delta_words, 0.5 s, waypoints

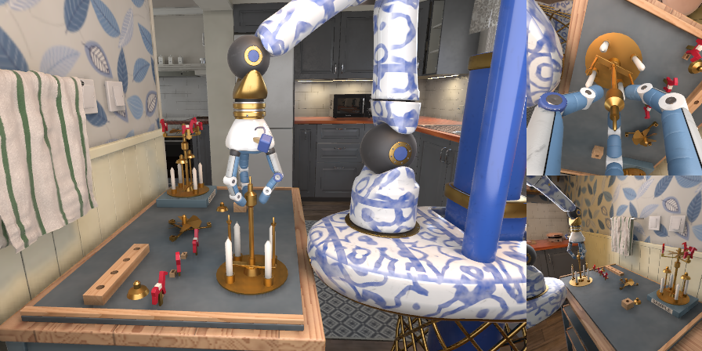R -26 188 581, -1 100 0, -98 -1 21, 31, tips 0 -24 146, 20 12 146, -21 12 146. Camera 1191, 0 25 97, 100 1 0

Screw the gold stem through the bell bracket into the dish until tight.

R near 1 tipaway 1 ccw 65 close 1t500500500i499500500m500500500
